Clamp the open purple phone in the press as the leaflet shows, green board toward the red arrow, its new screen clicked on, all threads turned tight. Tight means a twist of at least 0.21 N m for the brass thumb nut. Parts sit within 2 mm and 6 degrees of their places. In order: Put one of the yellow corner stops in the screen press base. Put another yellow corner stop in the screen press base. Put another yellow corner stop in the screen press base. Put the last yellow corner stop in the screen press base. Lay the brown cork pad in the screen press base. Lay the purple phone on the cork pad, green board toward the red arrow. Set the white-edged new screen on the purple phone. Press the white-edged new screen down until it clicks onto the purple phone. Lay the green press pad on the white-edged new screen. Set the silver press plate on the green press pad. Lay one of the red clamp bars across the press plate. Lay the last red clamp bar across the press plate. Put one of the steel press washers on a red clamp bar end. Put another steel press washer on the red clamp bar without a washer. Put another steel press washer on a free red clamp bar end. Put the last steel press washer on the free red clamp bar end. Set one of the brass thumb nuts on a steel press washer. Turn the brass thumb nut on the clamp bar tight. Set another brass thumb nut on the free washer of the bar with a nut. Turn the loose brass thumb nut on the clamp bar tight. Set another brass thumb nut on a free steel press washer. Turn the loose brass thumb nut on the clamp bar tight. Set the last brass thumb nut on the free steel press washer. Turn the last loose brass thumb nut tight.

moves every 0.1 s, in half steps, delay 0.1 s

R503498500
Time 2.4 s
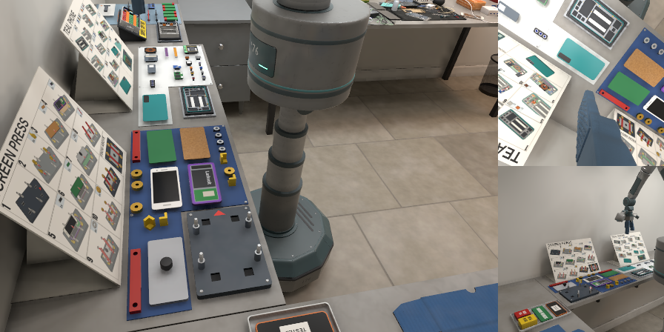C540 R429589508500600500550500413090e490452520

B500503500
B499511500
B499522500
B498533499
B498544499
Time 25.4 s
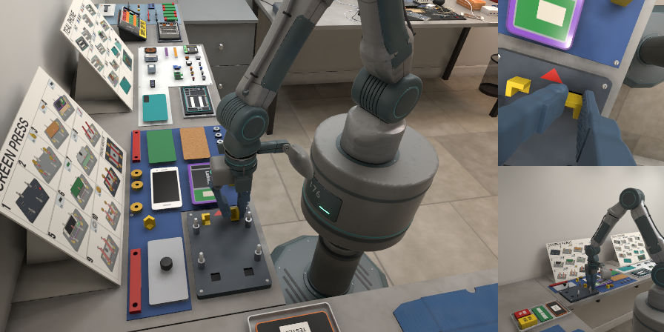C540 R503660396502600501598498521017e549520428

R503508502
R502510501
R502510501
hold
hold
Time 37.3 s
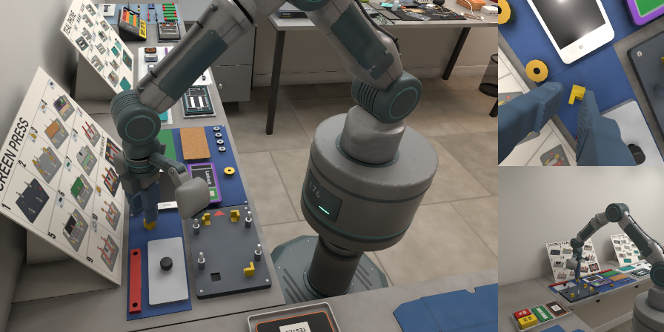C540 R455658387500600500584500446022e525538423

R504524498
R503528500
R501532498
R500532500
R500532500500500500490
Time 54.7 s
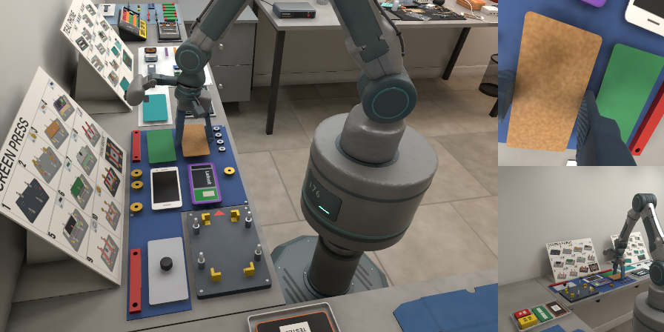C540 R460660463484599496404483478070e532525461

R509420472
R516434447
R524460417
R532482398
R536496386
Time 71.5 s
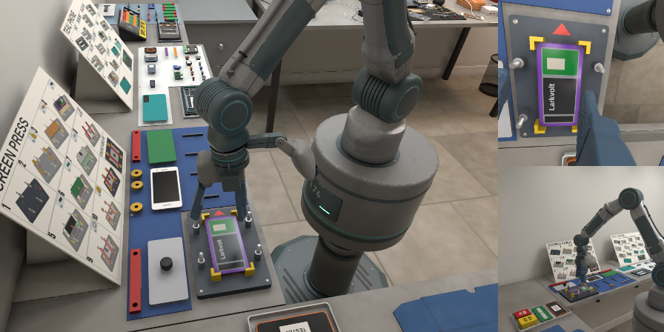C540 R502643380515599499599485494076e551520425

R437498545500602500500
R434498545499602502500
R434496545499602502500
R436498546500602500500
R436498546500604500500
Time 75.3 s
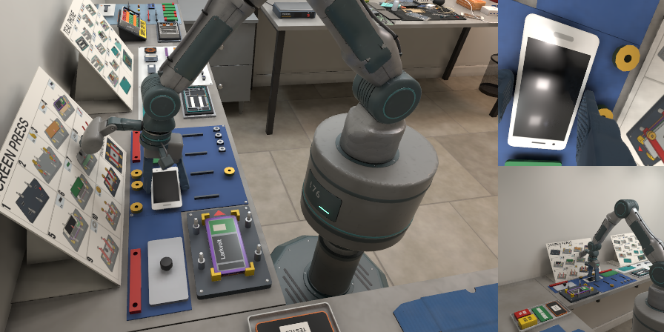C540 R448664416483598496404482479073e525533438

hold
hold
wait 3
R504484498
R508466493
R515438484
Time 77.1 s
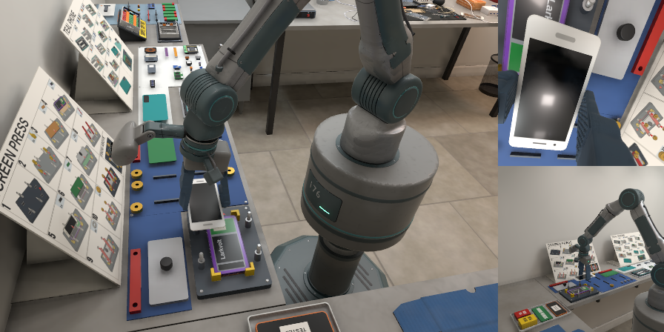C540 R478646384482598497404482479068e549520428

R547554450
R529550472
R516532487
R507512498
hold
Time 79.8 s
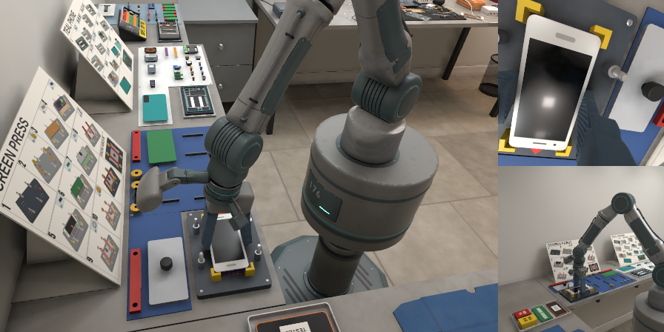C540 R488659373484599497404483478068e547525418

R500488503
R500486503
hold
R500492500
hold
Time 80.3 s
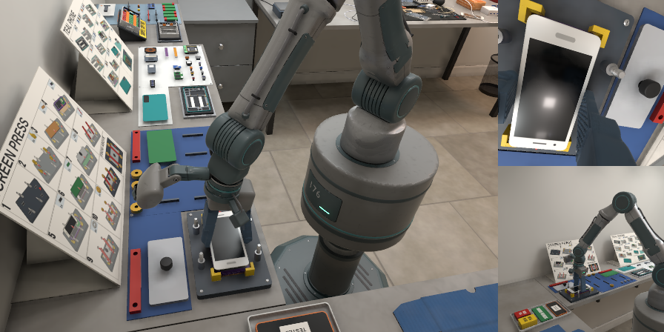C540 R488658373483598496404482478068e548524419

hold
hold
R503500502
R503502502
R502506501
R502506501
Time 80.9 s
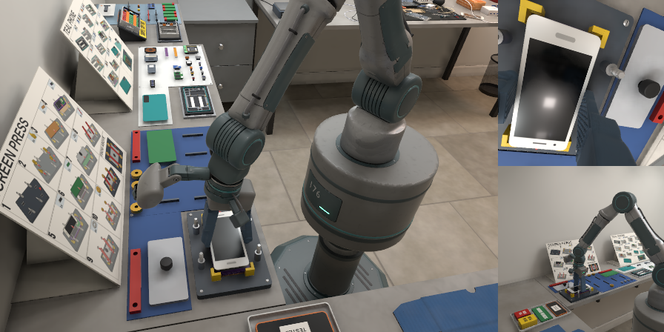C540 R488658373483598496404482478068e548524419

R502508501
R502506501
hold
hold
R502502501
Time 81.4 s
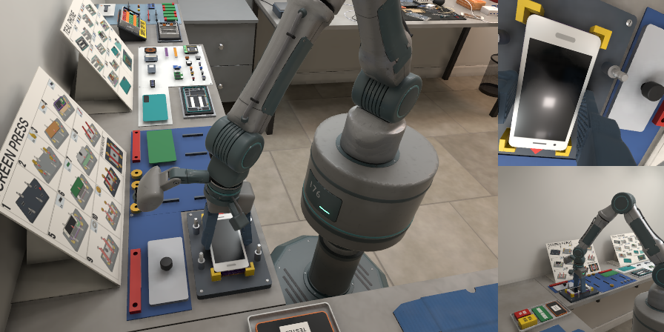C540 R488659373483599496404483478068e547525418

hold
R502502501499502502505
R500500503
R500498503
hold
R500496500
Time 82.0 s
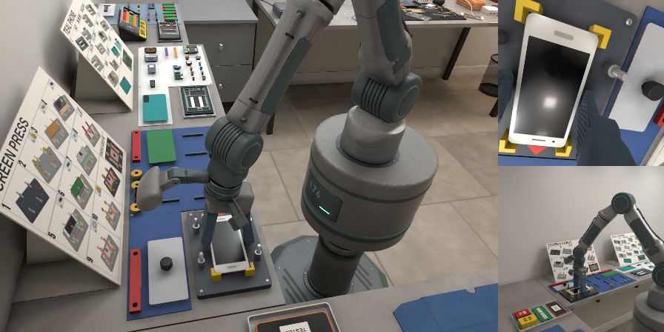C540 R488660373483599496404483479073e547525418

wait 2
R500498503
hold
R500496503
R502488501
R504480501501500498500
R521482506502500491500
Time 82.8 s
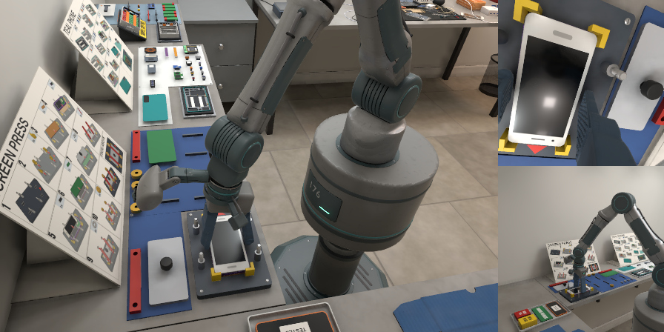C540 R488659373483598496404482479073e547525418

R538492510504500482500
R550500511505500478500
R548500510505500478500
R532498508502500484500
R513498503
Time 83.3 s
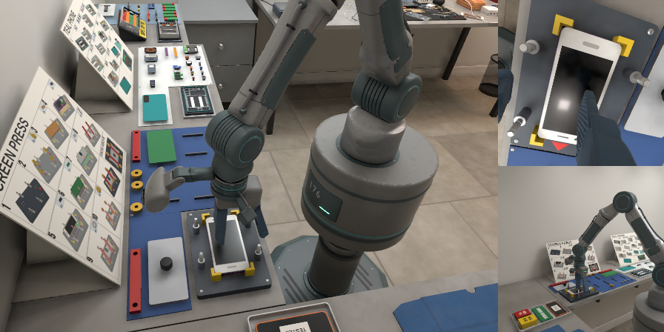C540 R497657375496600500402496479073e548524419

hold
hold
R500504503
R500510503
R500512503
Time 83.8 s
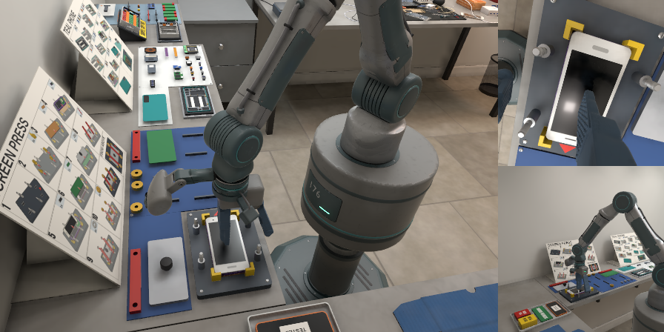C540 R498658375500600500402500479073e548524419

R502510501
R502510501
R503514502
R503516502
R503518502
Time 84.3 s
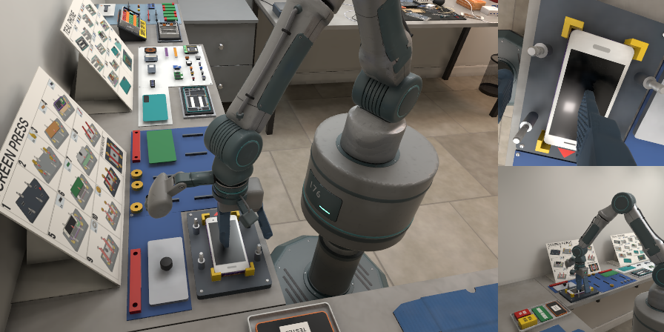C540 R498660375499600500402499479073e547525418

hold
hold
R502506501
R500490503
R495462509
R487436523499500502503
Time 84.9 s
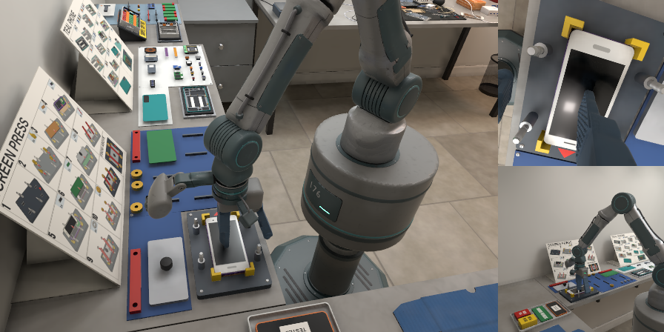C540 R498660375500600500402500479073e547525418

R468436551499498504503
R449456577499498504500
R432478599499500504500
R423490610501500506500
R420496615499498507500
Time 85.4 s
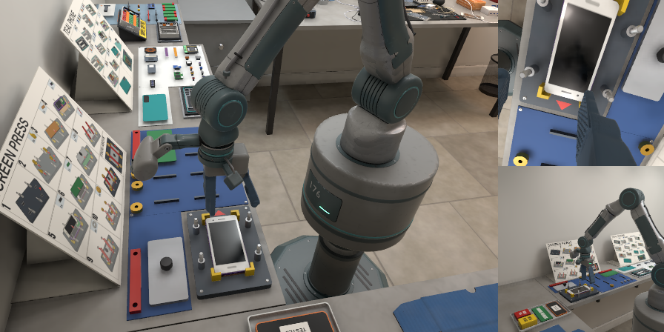C540 R488648389497600499403497478076e549520429

R420498615499498507500
R420498615501498508500
R420500615501500508500
R420500615501500508500
R420498615499500507500
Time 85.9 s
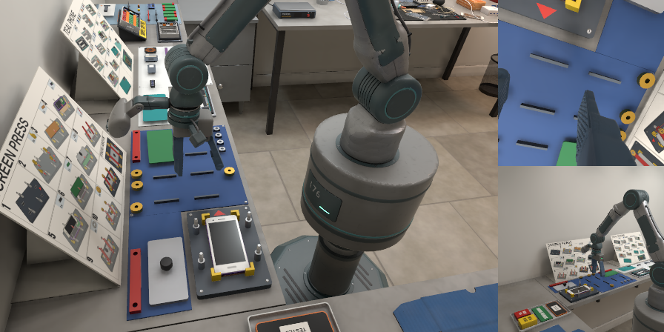C540 R466648418492600498403491477076e541521441

R420498615499498507500
R421500613501498508500
R426508607501500508500
R432518596
R450540570501500506500
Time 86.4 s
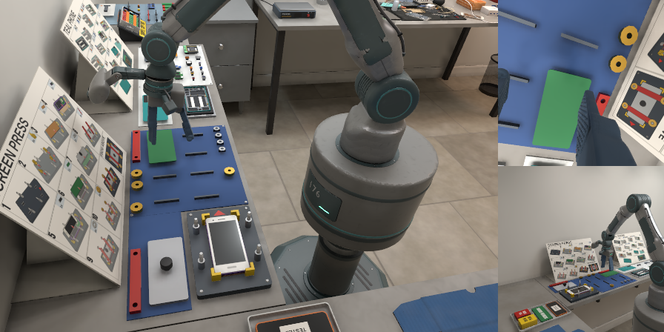C540 R446648447486599496404486476076e530527454

R468554544
R488550519
R498536506
R503518500
hold
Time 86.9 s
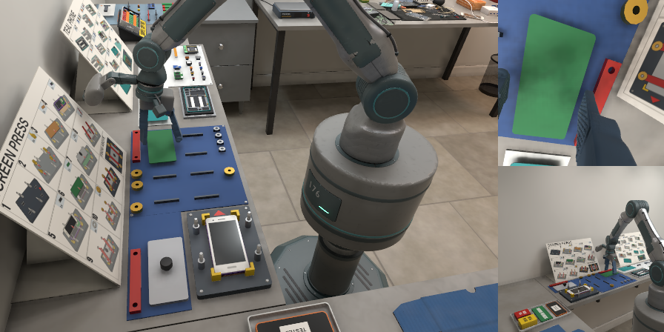C540 R437660458485599496404484476076e521535459

hold
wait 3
R505496497
hold
hold
hold
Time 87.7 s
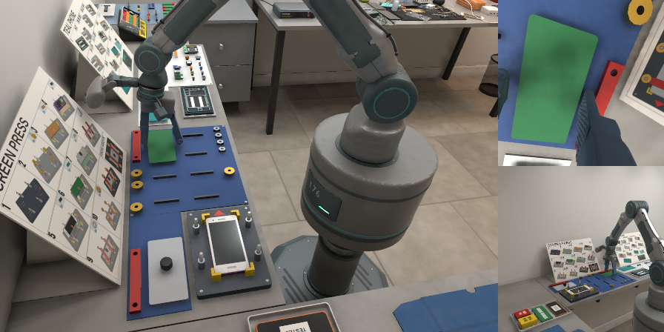C540 R438660457484599496404484476076e520535458

R501506498500498500500
R498512499
R498516499
R501512498
R503506500
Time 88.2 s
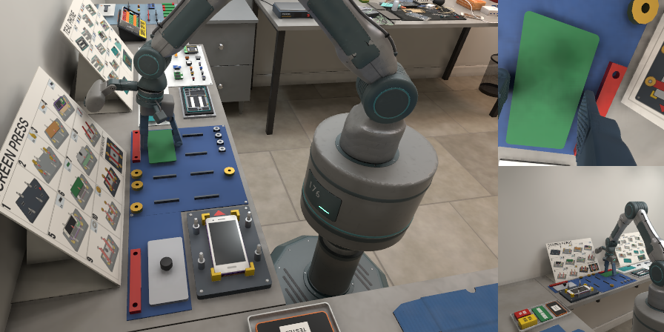C540 R437663457484599496405484475076e519536458

R503500500
hold
R503498500500500500491
hold
R503496500
hold
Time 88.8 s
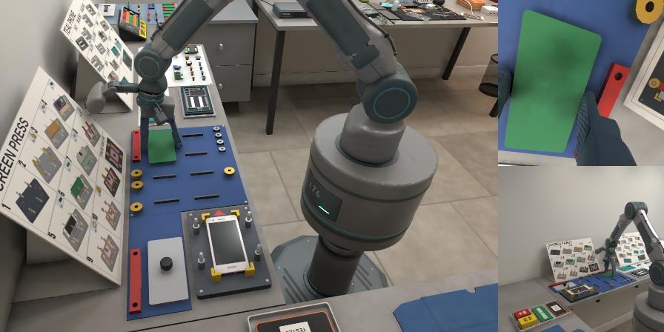C540 R437664457484599496405484475071e518537458

hold
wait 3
R503484500
R503468500
R504440495
R509420489
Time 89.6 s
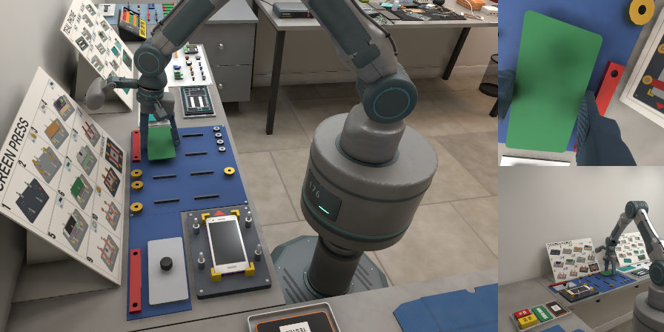C540 R437660457484599496405484475070e520535458

R519420469
R532438446
R547466420500502500500
R557484402
R564496393
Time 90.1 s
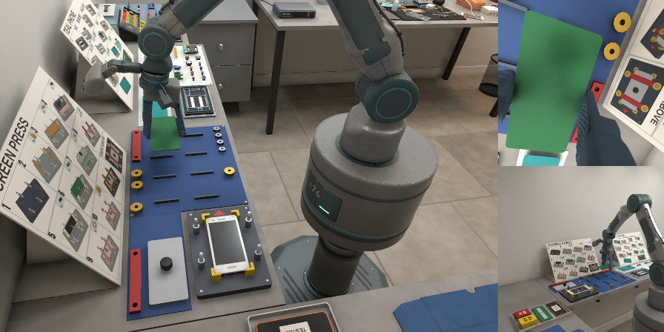C540 R445646445484599496404483476070e531526454

R564496393
R566496394
R564496393498502499500
R565498391
R564498393
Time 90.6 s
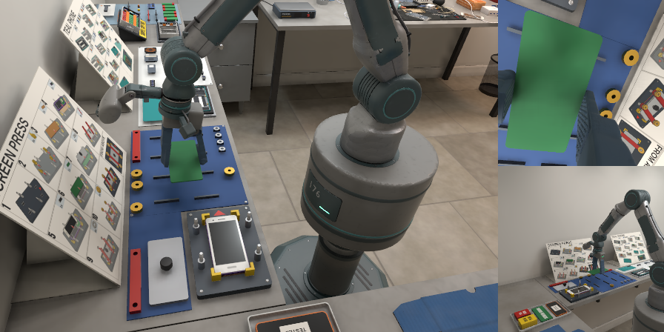C540 R461645417484599497404483477070e541521442

R564498393
R564498393
R564498393
R563500394498502499500
R558506401
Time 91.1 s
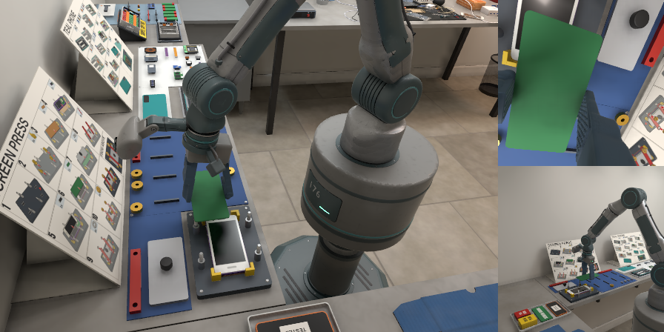C540 R478646390484599497404483477070e549519431

R552518411
R538536438
R524552463
R511548486
R504534498
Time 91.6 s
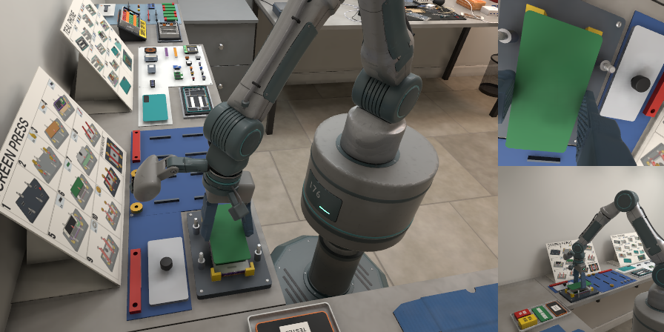C540 R488654373484599497404484478070e550523420

R502514504
hold
hold
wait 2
R499498502
hold
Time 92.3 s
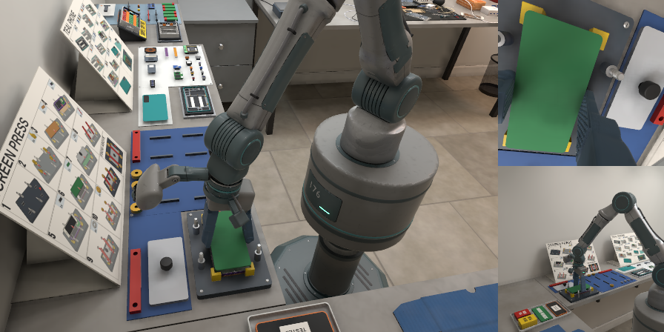C540 R489657373484599497404484478070e548525418

R500498503
R500496503
hold
hold
R500500503
R500504503
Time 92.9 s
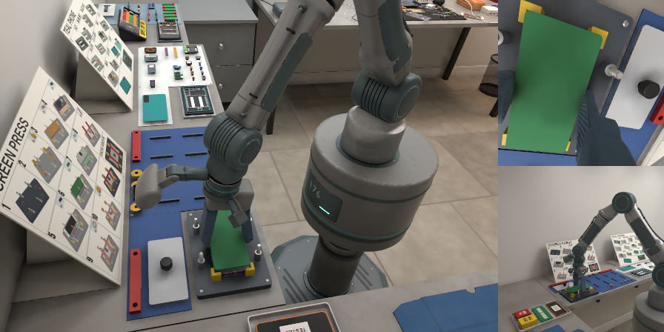C540 R488657373484599497404484478070e547525418

R502508501
R502508501
R502508501
R502508501
hold
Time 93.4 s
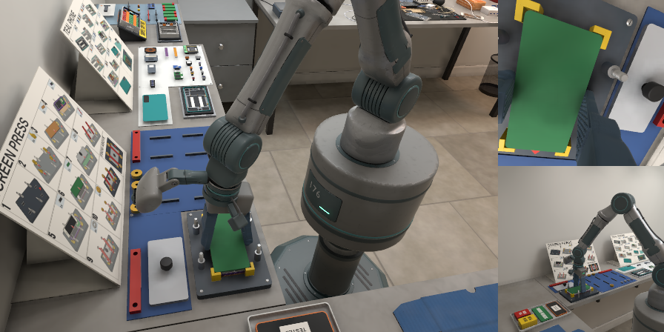C540 R488660373484599497404484478070e546526418

hold
R500502503
hold
R500502503499500502510
R500500503500500503505
R500498503
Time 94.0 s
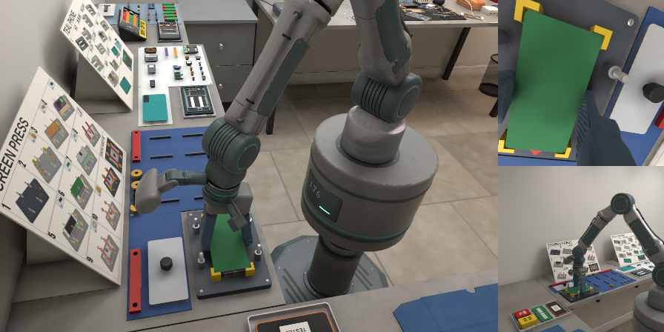C540 R488660373485599497404485478071e546526417

R500494500
R500494500499500502500
hold
hold
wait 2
R497486500500498500500
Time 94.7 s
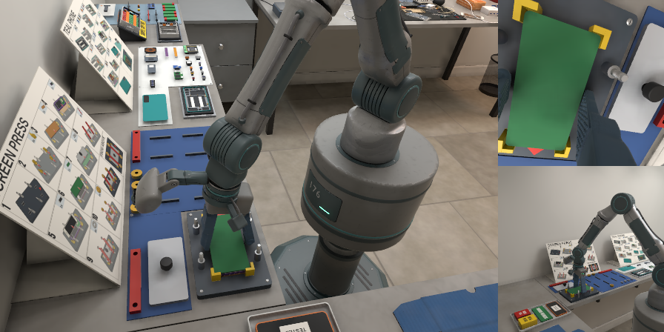C540 R488660373484599497404484478075e546526417

R491474495500494497487
R474462485501484496500
R457460471502472491464
R433468455504456488500
R418484446507446485479
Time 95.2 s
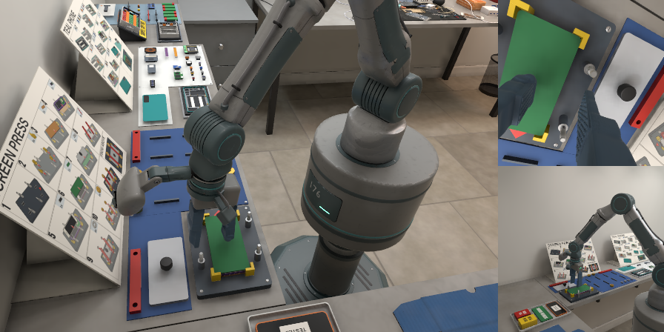C540 R481653368489599496407488464040e545526418

R420504450506450487500
R435518459506458489500
R461520475504472495500
R481516488501486498500
R495506496
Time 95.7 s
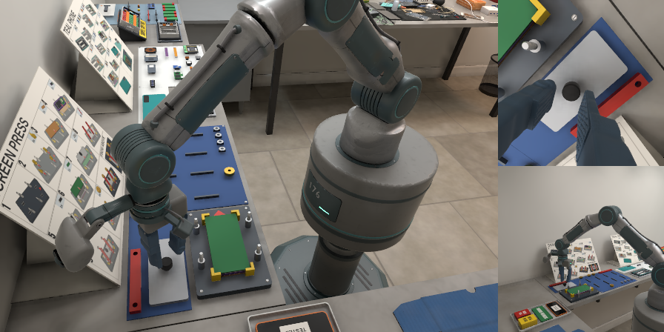C540 R465655357500600500426500433031e530542409

hold
hold
hold
R505504504
R509510505
R509522505
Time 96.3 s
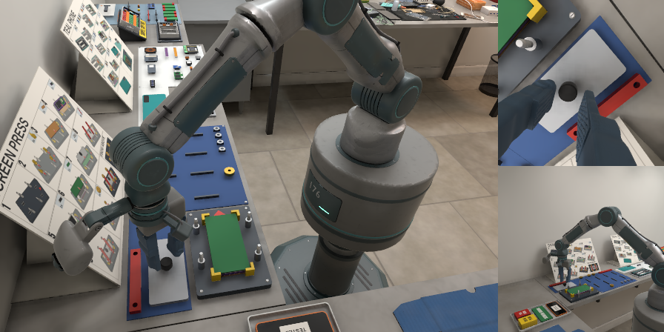C540 R465656357500600500426500432031e529543409

R506526502502500501500
R502524501
R502512501
R502504501
R503500502
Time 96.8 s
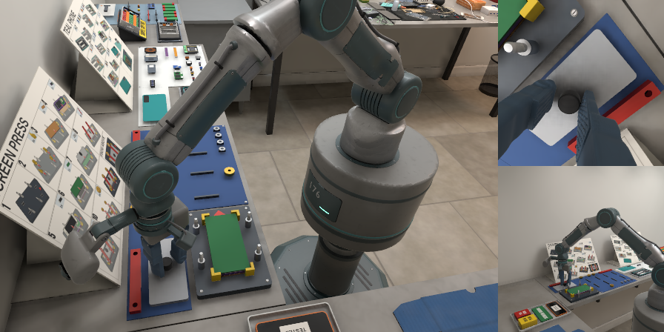C540 R466662357499600500426500432031e528545407

hold
hold
R500496503500500500484
hold
hold
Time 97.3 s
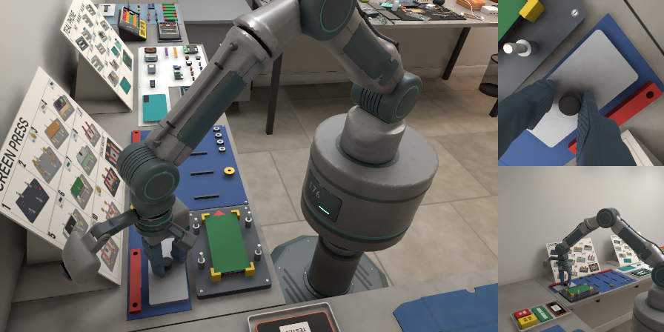C540 R466662358499600500426500432030e528545407

hold
hold
hold
R503486502
R503470502
R508442503
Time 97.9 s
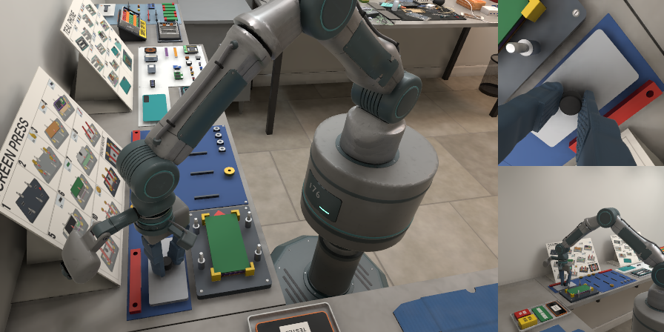C540 R466661358499600500426500432023e529544407

R514420508
R530414516
R547424524
R568448536
R584474546
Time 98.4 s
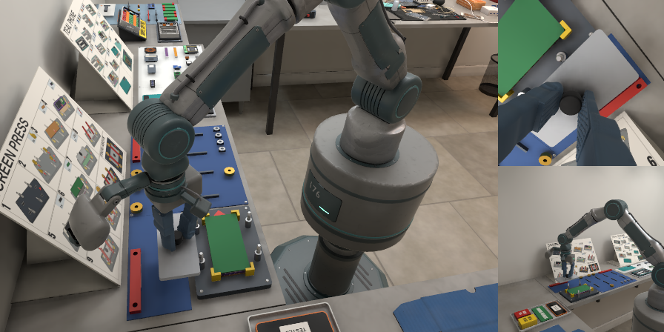C540 R474644361499600500426499432023e537533413

R590500548
R585520544
R565538534
R543548523
R522542515500500500500
